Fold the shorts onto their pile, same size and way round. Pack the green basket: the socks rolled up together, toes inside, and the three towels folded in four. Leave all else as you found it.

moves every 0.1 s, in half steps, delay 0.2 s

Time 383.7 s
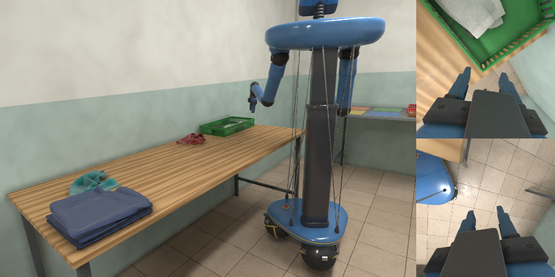C515 R728603763499598518521482596044e727577679 L597594818491598518498481598061e613562732

R508492510502504499500 L540490492498534507500
R508492510502504499500 L540490492498534507500
R507492508500504500500 L538490494500534506500
R507494508500506500500 L538492492501534508497
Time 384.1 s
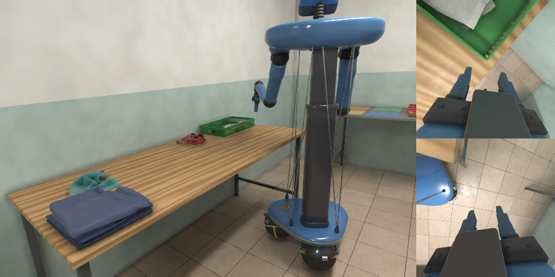C515 R730602765500598519524482595044e727577681 L606592816491598519525483595058e617563730

R507494508 L540492492499534509500
R507492508502504499500 L540494492498534507500
R507492508502504499500 L538494492498534507500
R507494508500504500500 L540494492498534507497
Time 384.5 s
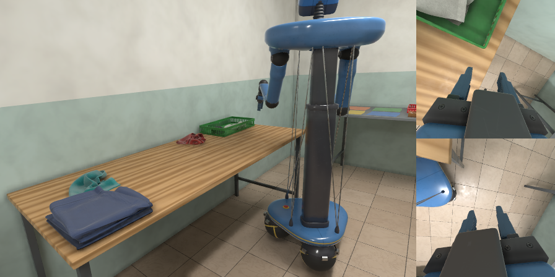C515 R731600767501598519527481594044e727576683 L615590815491597522550486586055e620564728

R507494508500504500500 L540494492500532506500
R508492510502506499497 L539496490500532504500
R510492509502506499497 L541498489500532504500
R509492507500504500500 L541498491500530504497
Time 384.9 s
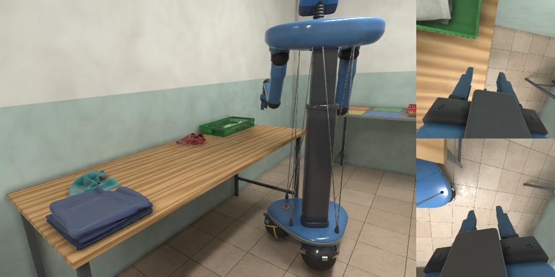C515 R733599769502598520530481593044e728576686 L623589813491597523571490570052e623565726

R507492508501504502500 L541498491500530504500
R508492510503504501500 L541498489500530504500
R508492510502504499500 L543500488500530504500
R508492510500506500500 L543500488499530503497
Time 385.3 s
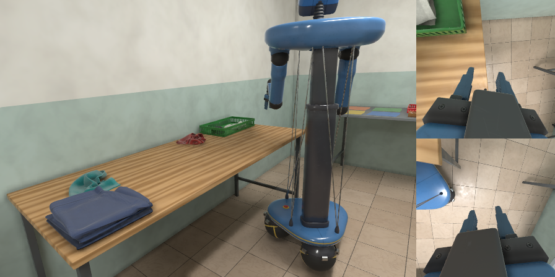C515 R735597771502598521534480592041e728576688 L633589811493597525586493551049e626566724

R508492510500506500500 L543500488499530503500
R508494510502504499500 L543500488500530504500
R510492509502504499500 L542500487501530504500
R510492509500506500497 L542500487501530502497
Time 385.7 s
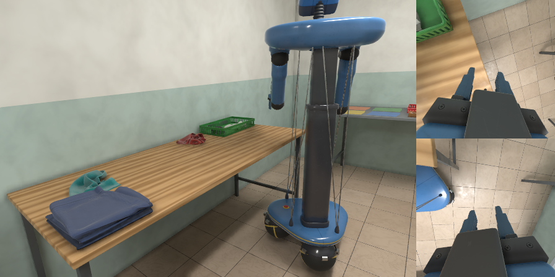C515 R737596773503598521538479590041e728575690 L642589808496597525595496530046e629567723

R508492510500506500500 L543498488501532502500
R507492508502504499500 L545498488501532504500
R508492510502504499500 L544500486501532504500
R508492510500504500500 L544500486501532504497
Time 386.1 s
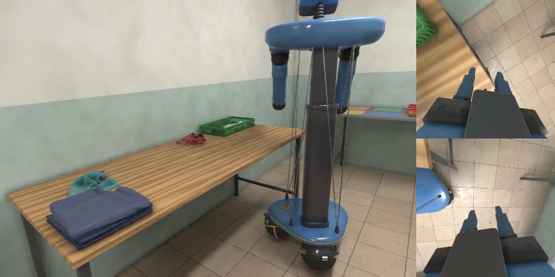C515 R739594775504598521541479589041e729575693 L652589806500596527600498506043e631567721

R510492509500506500500 L542500487501534504500
R510492509502506499500 L544500486501534504500
R508492510502504499500 L546500485501534504500
R508492510500504500500 L544500486501534502500
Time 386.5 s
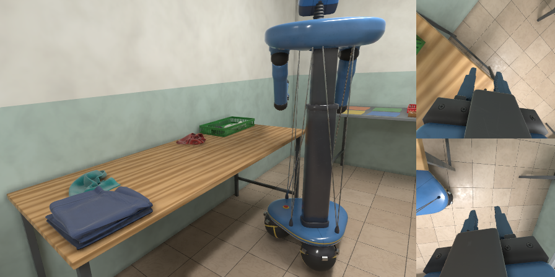C515 R741593778505597522544478587038e730574695 L661589803504596527598502481040e634568719

R508492510500506500500 L544500486501536502500
R508492510502506499497 L544498486501536504496
R510492509503504501500 L546498485503536503500
R510490509501504502500 L544500486503536503500
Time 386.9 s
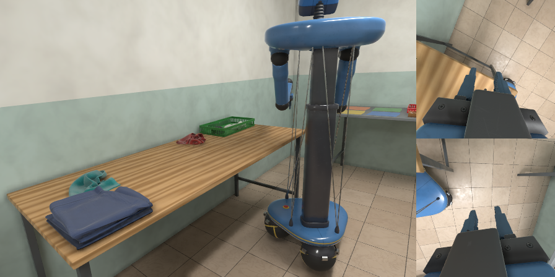C515 R742591780506597522547478585038e730574698 L670589800508596527591504458040e636568719

R507492508500504500500 L539500485501532502500
R505494507502504499500 L532498488501526502500
R504496505 L521498492503518501500
R503498503500502500500 L513500495502512499500
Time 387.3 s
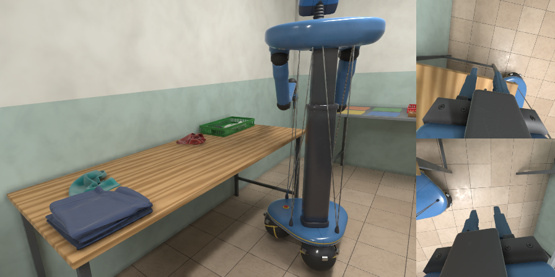C515 R744589782506597523550477583035e731573700 L681589796513596525575507434036e639567718

R501498502 L507500497500506500500
hold
hold
hold
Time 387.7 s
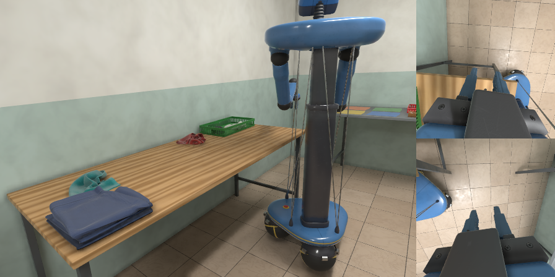C515 R745589782507597523552477583035e731573701 L683589796514596525569508428036e639567718

hold
B500500501
B500501503
B499502505
B499503506
B498504507
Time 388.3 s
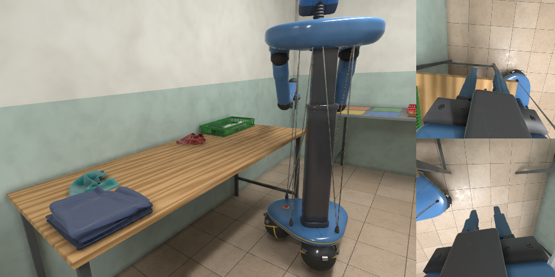C515 R744589783506597523551477583035e730573701 L682589796514596525570508429036e639567718

B498505509
B498505510
B498505511
B498506512
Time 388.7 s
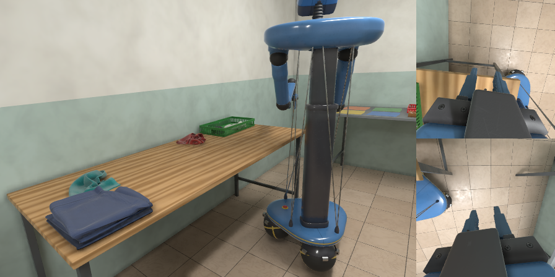C515 R740589784506597523549477584035e728573702 L678589795514596525571508430036e636567716

B498506514
B497507515
B497507515
B497508515
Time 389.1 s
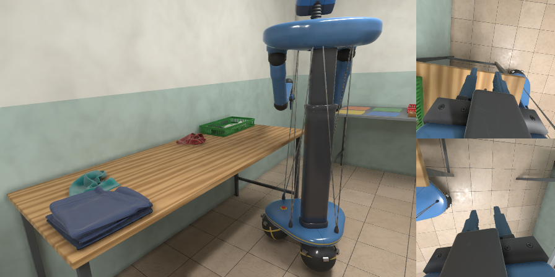C515 R731589786505597524546477586035e722573704 L669589795513596526574508434036e630567714

B497508516
B497508517
B497508518
B497508518
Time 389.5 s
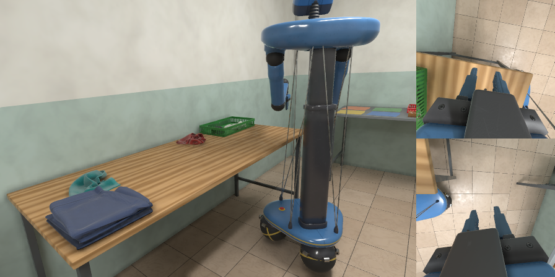C515 R723589787504597524542477588035e718573705 L660589793512596526577508437036e625567711

B496508517
B496508517
B497508517
B497508516
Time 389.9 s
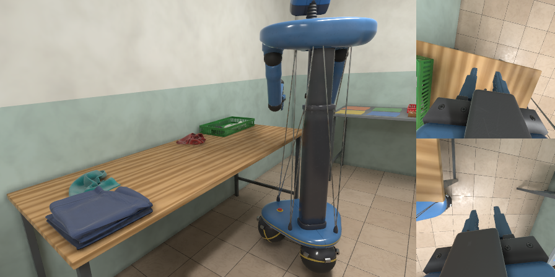C515 R712589789503597524537477590035e712573706 L649589791510596527580508441036e619567707

B497507516
B497507516
B498507515
B498507513
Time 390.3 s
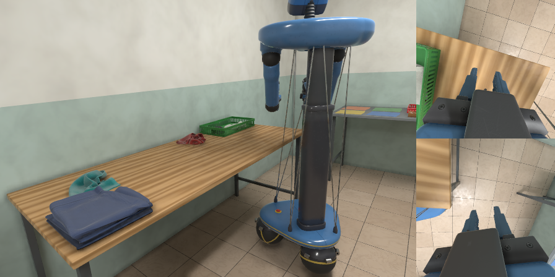C515 R702589789501597524532477592035e706573707 L639589789509596527583508445036e613567703

B498506512
B497505512
B498505511
B498504509
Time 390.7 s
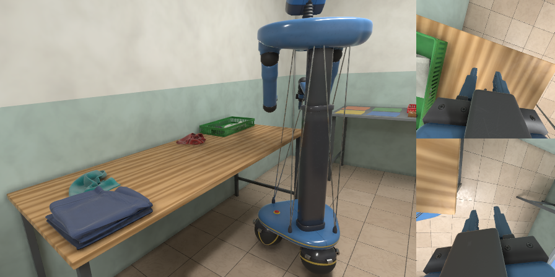C515 R692589790500597524528477593035e699573707 L629589786507596528586508449036e607567699

B499504507
B499503506
B499502505
B499501504
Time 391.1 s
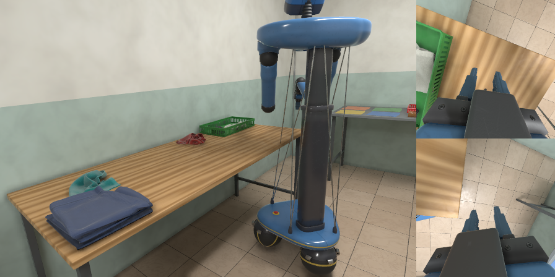C515 R687589789500597524526477594035e697573707 L624589784507596528587508452036e604567697

hold
hold
hold
hold
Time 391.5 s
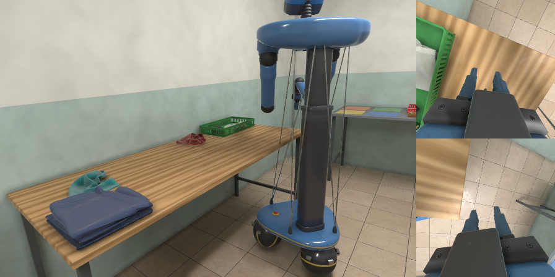C515 R685589789499597524525477594035e696573707 L622589784506596528588508452036e603567696

hold
hold
hold
hold
hold
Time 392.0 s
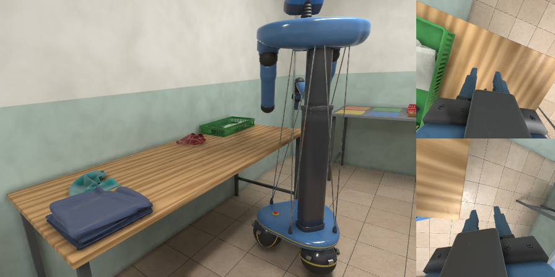C515 R685589789499597524525477594035e696573707 L622589784506596528588508452036e604567697

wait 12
B497503508
B490508522
B482513538
B476517551
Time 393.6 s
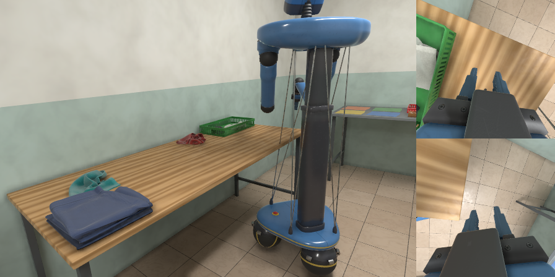C515 R680590789498597524522477595035e693573707 L618589782505596528589508455036e601567693

B471520561
B469522566
B468523567
B470521564
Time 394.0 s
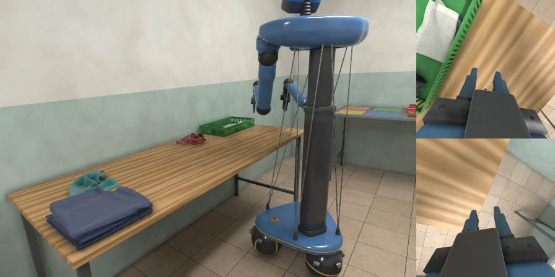C515 R653589779495597523507477597035e682573702 L593589762501596529595508469036e592567677

B473518558
B479515547
B486511533
B493505517
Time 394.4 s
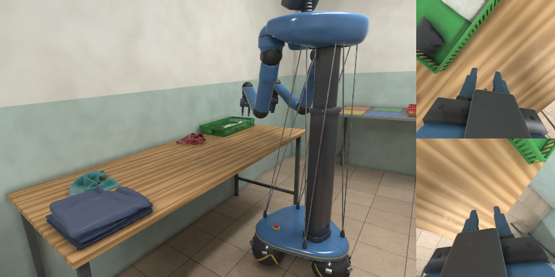C515 R621588760491597522487477596035e663573689 L565589731496596529599508489036e581567644

B499503509
B502507515
B503514530
B502522545
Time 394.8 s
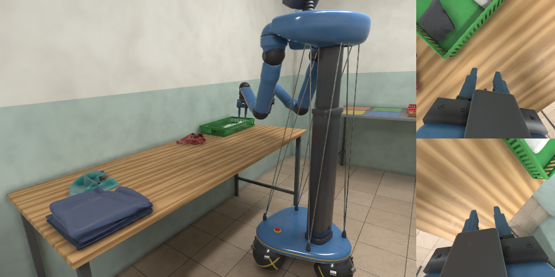C515 R614589757489597521483477596035e658573687 L560589726494596528599508494036e579567638

B502528556
B502532564
B502533569
B502532569
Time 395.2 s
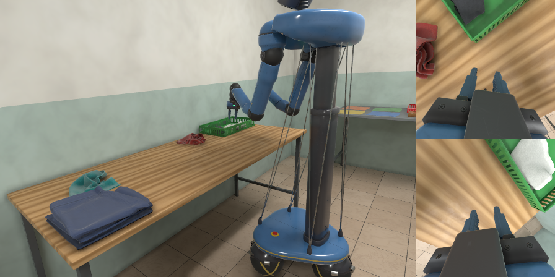C515 R581589744486597519467477592035e636573682 L532589703489596527599508510036e566567621

B503530565
B503526558
B502522548
B501516535
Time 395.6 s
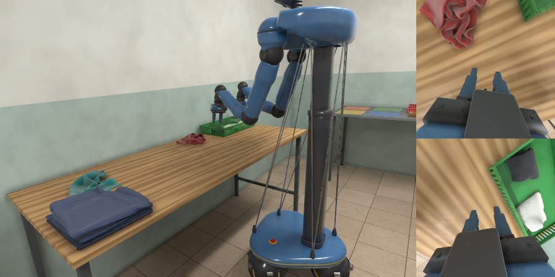C515 R549589724483597517451477584035e617573674 L508589675485596524596508528036e557567603

B501510521
hold
hold
hold
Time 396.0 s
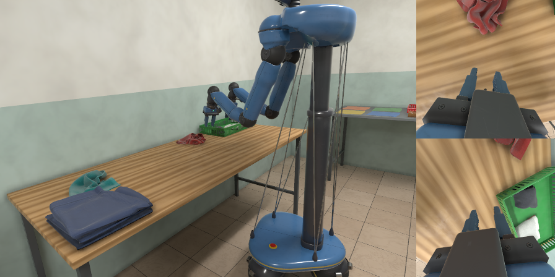C515 R533589710482597515443477579035e604573667 L498589658483596523593508537036e553567589

hold
hold
hold
hold
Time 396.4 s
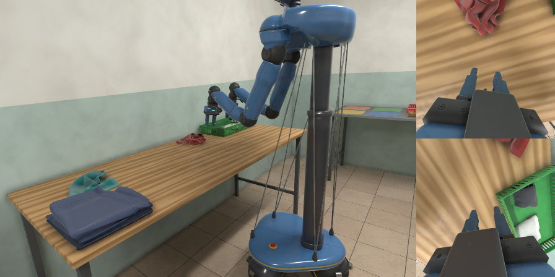C515 R535589712481597515444477579035e604573667 L499589660482596523593508537036e553567589

hold
hold
hold
R493502505500496500500 L498502505
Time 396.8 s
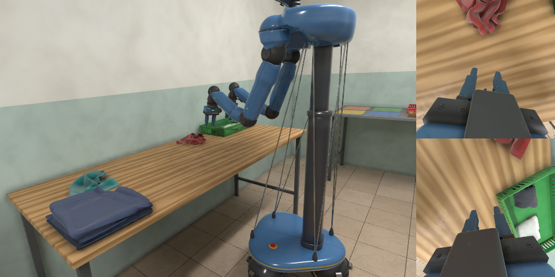C515 R534589711481597515444477579035e604573667 L498589659483596523593508537036e553567589

R487506511502492499503 L495504508499500498500
R479510518503488497500 L491508516
R473514525503484497505 L489510521499502496504
R468518533505478496500 L487512528499502496500
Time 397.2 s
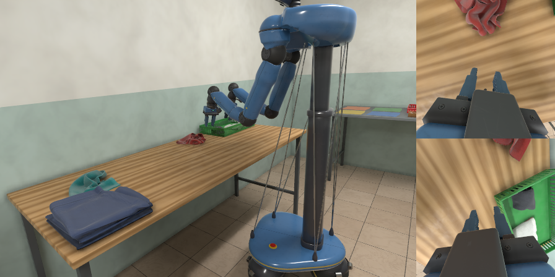C515 R531590714481597515439477576035e602572668 L497590662483596523593507537036e552566591

R465520537505476496507 L484512532499500496507
R462520535505476496500 L486514531499500496500
R462520535506476498500 L486514531499502496500
R462518535506476498500 L484514532498502494500
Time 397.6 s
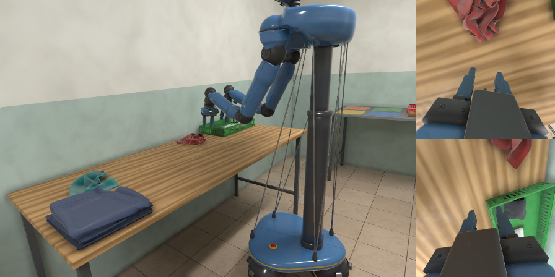C515 R525594720482597515428476565043e598570672 L494593667486597521593505536043e549563595

R462518535505474496505 L484512532498502494505
R460520536505474496500 L484514532
R462520535506476498500 L486514531499500496500
R469516531506480498500 L486512526499500496500
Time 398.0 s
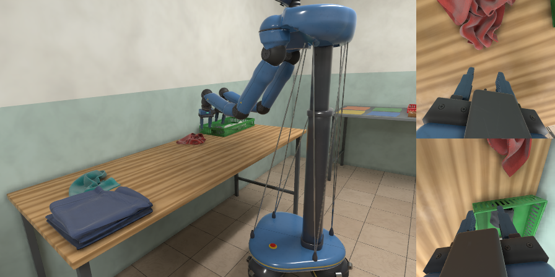C515 R515599729482597515414477546048e589565678 L490596675491598520594502534048e544557602

R476512526504484499500 L489508521
R483506517504488499500 L493504515501502497500
R489504511502492499503 L496502508499502498503
L499500503500500500500
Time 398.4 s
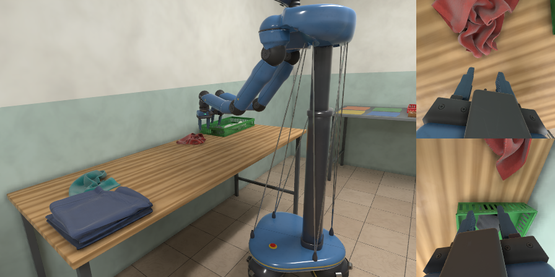C515 R509602735481597515409477535048e585561681 L488599680493598519594500534048e541553606

hold
hold
hold
L500500500
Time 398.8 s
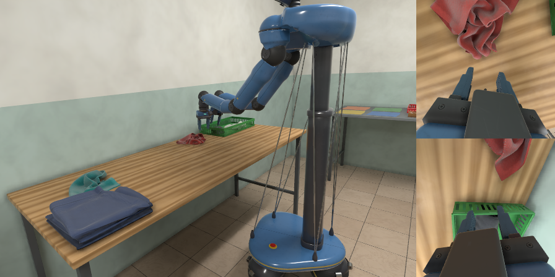C515 R508603736481597515408477533051e584560682 L488599681493598519594500534051e540552607

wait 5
R499498498 L499498498
hold
hold
hold
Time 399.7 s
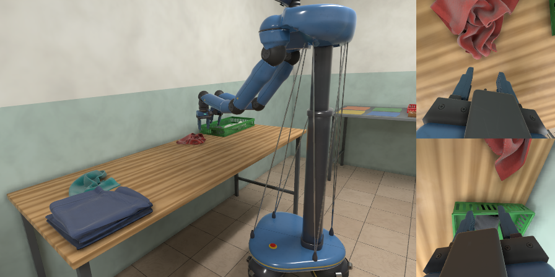C515 R508603736481597515408477533051e584560682 L488599681493598519594500534051e540552607

R496496500500498500500 L501496502502496499497
R491492499499496498497 L501494504503492501496
R486488497499494496500 L503490507503486501500
R482486496499492496500 L504484511505480502500
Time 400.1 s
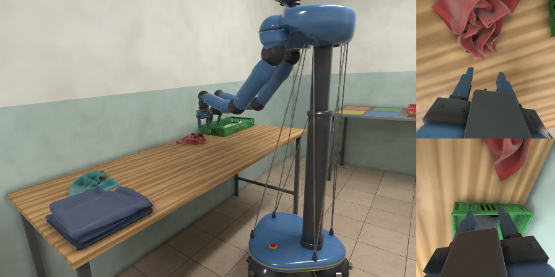C515 R507602735481597515408477532051e584560683 L488598681493598520593499536051e540552607

R477482496497488497500 L502480512507476502500
R473480497497486497495 L505480513507474502495
R473480497497488497500 L506478515510474503500
R473480495497488497500 L506478515510474503500
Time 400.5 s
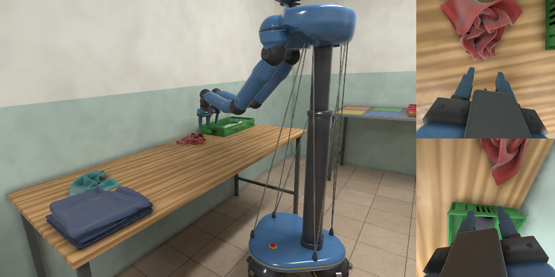C515 R503599735483598512405481525043e579556684 L488595683488597522587499550042e541552607

R473478495497486497500 L503480514507472502500
R473478495497486497496 L503480514507472502495
R473478497497488497500 L504478516510472503500
R473480497497488497497 L504480516508472504500
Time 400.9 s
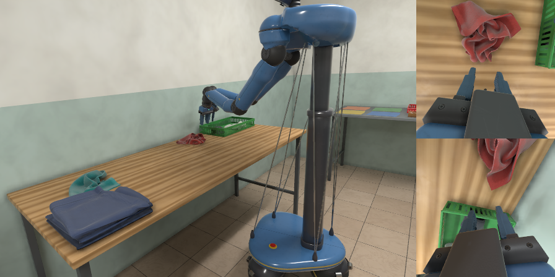C515 R496594734485599507402484515039e572549688 L489590687481595525572496569037e544553608

R473480497497486497500 L506480515507472502500
R473478497497486497500 L506478515507474502495
R473478495497488497500 L503478514510474503500
R473480495497488497497 L503480514510474503500
